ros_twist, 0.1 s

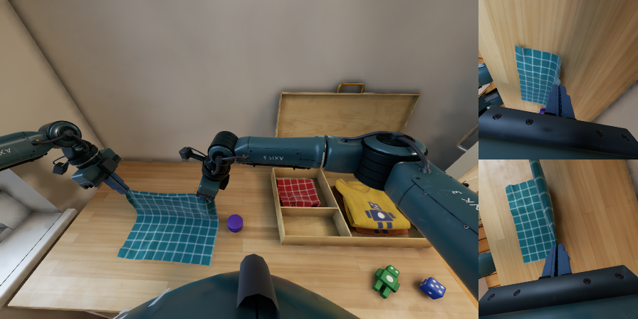R 433 137 883, 6 37 -93, 100 -4 4, 2. L 437 391 885, 0 -31 -95, 100 0 0, 2. Base. Head 4 42. Camera 113 6 1323, 74 5 -67, 7 -100 0

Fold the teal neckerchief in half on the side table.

right_twist: {linear: {x: 0.019, y: -0.001, z: -0.023}, angular: {x: 0.00, y: 0.00, z: 0.00}}
right_gripper: {position: 0.005}
left_twist: {linear: {x: 0.028, y: 0.006, z: -0.026}, angular: {x: 0.00, y: 0.00, z: 0.00}}
left_gripper: {position: 0.005}
cmd_vel: {linear: {x: 0.000, y: 0.000}, angular: {z: 0.00}}
head: {pan: 0.00, tilt: 0.00}
